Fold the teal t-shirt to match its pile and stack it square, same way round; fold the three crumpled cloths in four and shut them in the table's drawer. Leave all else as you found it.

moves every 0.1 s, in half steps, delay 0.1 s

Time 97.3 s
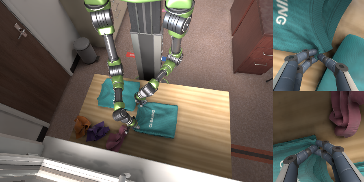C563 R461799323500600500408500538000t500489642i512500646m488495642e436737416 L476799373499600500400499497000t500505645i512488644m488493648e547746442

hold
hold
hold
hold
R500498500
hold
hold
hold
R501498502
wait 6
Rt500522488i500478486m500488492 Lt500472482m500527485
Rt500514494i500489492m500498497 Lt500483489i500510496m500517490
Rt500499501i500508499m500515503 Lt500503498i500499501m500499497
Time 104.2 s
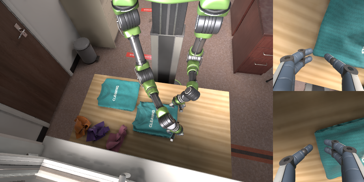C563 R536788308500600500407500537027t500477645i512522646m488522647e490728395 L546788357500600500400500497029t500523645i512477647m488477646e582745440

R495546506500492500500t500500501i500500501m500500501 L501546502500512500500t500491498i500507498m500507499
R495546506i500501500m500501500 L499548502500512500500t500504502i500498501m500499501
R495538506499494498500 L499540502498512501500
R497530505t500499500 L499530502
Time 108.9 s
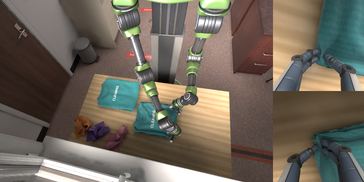C563 R535803308500600499405500531002t500493645i512513646m488512647e490727393 L546803356499600500400499508009t500521646i512495648m488494648e582745440

Lt500490497i500510495m500508496
Lt500479491i500518490m500516491
Lt500469484i500525485m500523486
Lt500472485i500525485m500522487
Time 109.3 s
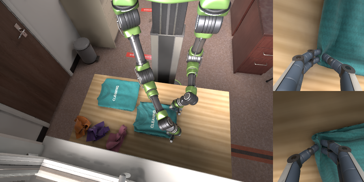C563 R535803308500600499405500531002t500493644i512513646m488512647e490727393 L546804356500600500400500508000t500516644i512498647m488499646e582745440

L499504502
hold
hold
L499504502
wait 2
L501504502502500499500
R499508502
hold
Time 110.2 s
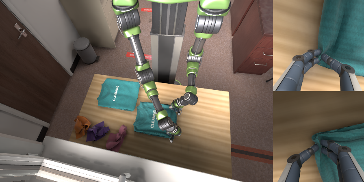C563 R535803308500600499405500531002t500493644i512513646m488512647e490727393 L546804356500600500400500508000t500514643i512498647m488499645e582745440

hold
hold
R499496504 L499494502500498500500
R497486505499502498500 L497482503498498499500
R492470507498502499500 L491466505496496499500
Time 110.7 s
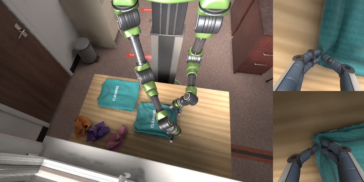C563 R535803308500600499405500531002t500493644i512513646m488512646e490726393 L546803356500600500400500507000t500514643i512498647m488499645e582745439

R483456507496504499500 L485450505
R475446508496504499500 L475444508496496501500
R466444511496504499500 L467444508494496502500
R461446508496504501500 L461448510494494502500
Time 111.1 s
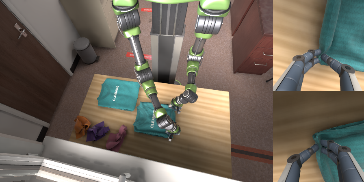C563 R533796309500600498406501533002t500493645i512512646m488512646e488730397 L543796357500600498400500505000t500514643i512499646m488500645e583745441

R458448507496504501500 L458448507
R458448507496504501500 L458448507496496501500
R460450506496502501500 L460448506496496501500
R464456507496502501500 L464456507496496501500
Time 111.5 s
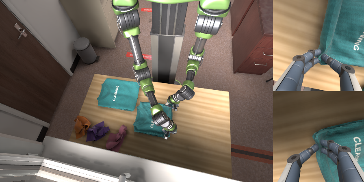C563 R526788310500600495406501535002t500493645i512512646m488512646e485733401 L537787358499600495400500502000t500514643i512499646m488500645e584745440

R473466506496502501500 L473466506496496501500
R483478505 L483480505
R490490503
hold
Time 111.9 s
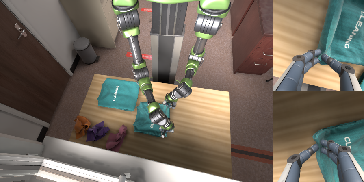C563 R522782310499600493407502536002t500493645i512512646m488512646e483735404 L533782358499600493400499500000t500514643i512499646m488500645e585745439

hold
hold
hold
L499498502
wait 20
R490490503 L490492503
R481482506 L481482506
R467470508 L467470508498500501500
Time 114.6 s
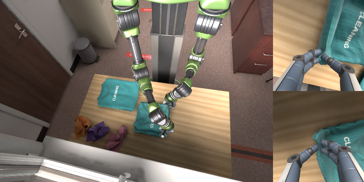C563 R521782310499600493407502536002t500493645i512512646m488512646e483735404 L532782358499600493400499500000t500514643i512499646m488500645e585745439

R457460511498502501500 L457460511
R449454511 L450456513
R445452513 L448452514499498502500
R445452513 L446454515
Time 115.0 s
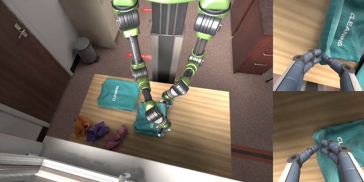C563 R515776312499600493407502537002t500493645i512512646m488512646e480736405 L526776360499600492400499500000t500514643i512499646m488500645e585746436

R447452512498502501500 L447452512
R447452512 L445454513
R445454513 L445454513
R445456513 L444456515498500501500
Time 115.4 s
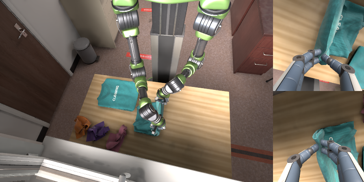C563 R506769313499600492407502538002t500493645i512512646m488512646e477737407 L517769361498600492400498499000t500514643i512499646m488500645e583746430

R443456513498502501500 L443456513
R443458513 L443458513
R441458514 L443458513499500502500
R443460513 L441458514
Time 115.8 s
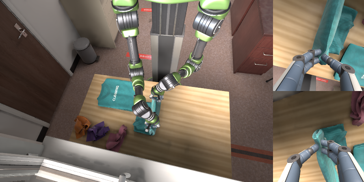C563 R497762315499600491408502538002t500493645i512512646m488512646e474738407 L508762363498600491400498499000t500514643i512499646m488500645e579747424

R443460513 L443458513
R443460513498502501500 L441458514498500501500
R443460513 L443460513
R451464511 L452466513
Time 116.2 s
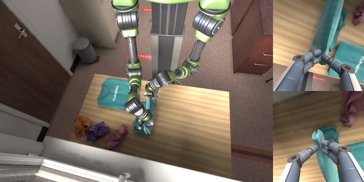C563 R487755317499600490408502539002t500493645i512512646m488512646e471737407 L498755365497600491400497499000t500514643i512499646m488500645e572746419

R461472510 L464474511
R477482507 L480484508
L491490505
L499496502
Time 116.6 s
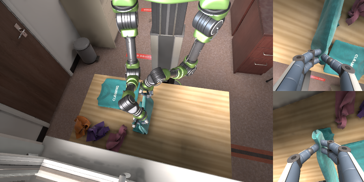C563 R480750318498599490408503539002t500493645i512512646m488512646e469737407 L491750367498599490400498499000t500514643i512499646m488500645e566745415

R502498501
hold
hold
R501496502 L501496502
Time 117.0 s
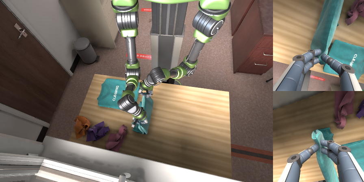C563 R480750319498599490408502539002t500493645i512512646m488512646e469737406 L491750367497599490400497499000t500514643i512499646m488500645e566745415

R501488502e499490498 L501490502e500490500
R501476502e499476498 L501476502e500478500
R501460502e500460500 L501462502e500460500
R501448502e501450498 L501448504e499450498
R501434502e500444494 L501436504e494444495
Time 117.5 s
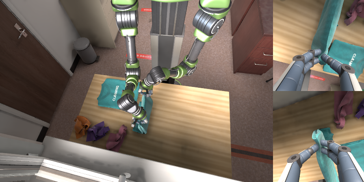C563 R480747318498599490408502539002t500493645i512512646m488512646e468734406 L491747367497599490400497499000t500514643i512499646m488500645e566742415

R502434501e500442494 L503434503e494444495
R502436501e501444496 L502436501e494444495
R502442501e501444498 L501442502e498446499
R501444502e499446498 L501444502e498446499
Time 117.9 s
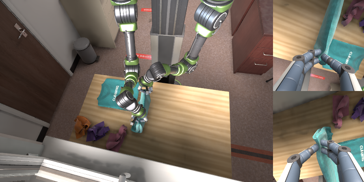C563 R480737319498599490408502539002t500493645i512512646m488512646e468725406 L491736367498599490400497499000t500514643i512499646m488500645e565733414

R501444502e499446498 L501444502e498446499
R501446502e500446500 L501446502e500446500
R501444502e500444500 L501446502e500446500
R501446502e500444500 L501446502e500444500
